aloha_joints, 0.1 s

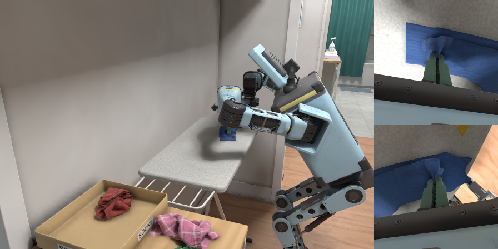R joints 144 44 -90 132 -70 91 -48, 367 -154 913, -1 1 -100, -69 -72 0, 3. L joints 140 31 -90 115 106 -91 95, 434 95 912, 0 -2 -100, 20 -98 2, 3. Torso joints 285. Base. Camera 168 1583 1466, 30 -90 -33, -95 -32 -1
[2.451, 0.549, -1.570, 2.010, 1.843, -1.586, 1.666, 0.03, 2.510, 0.765, -1.566, 2.297, -1.221, 1.582, -0.840, 0.03, 0.285, 0.000, 0.000, 0.000]

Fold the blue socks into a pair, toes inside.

[2.437, 0.540, -1.579, 2.005, 1.826, -1.577, 1.667, 0.00, 2.503, 0.757, -1.584, 2.296, -1.241, 1.566, -0.839, 0.02, 0.285, 0.000, 0.000, 0.000]
